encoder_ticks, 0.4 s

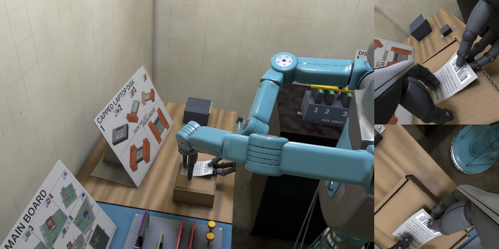R joints 91 6 -111 91 60 -63 -94, 520 21 93, 85 18 -50, -50 -7 -86, 0, tips 15 40 124, 21 52 126, 4 53 125. L joints 96 10 -123 52 -48 43 136, 593 69 90, -7 16 -98, -36 92 17, 56, tips 15 -11 125, 21 -82 125, 4 -82 126. Torso joints 325. Base. Camera 390 929 939, 20 -78 -59, -95 -30 7
3087,2121,785,3082,2727,1328,977,0,15,40,124,21,52,126,4,53,125,3145,2166,652,2639,1505,2543,3592,56,15,-11,125,21,-82,125,4,-82,126,325,0,0,2048

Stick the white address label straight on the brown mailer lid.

3086,2120,785,3080,2728,1328,975,0,15,42,125,21,50,125,4,52,125,3131,2160,655,2621,1506,2542,3581,56,15,-11,125,21,-82,125,4,-82,126,325,0,0,2048
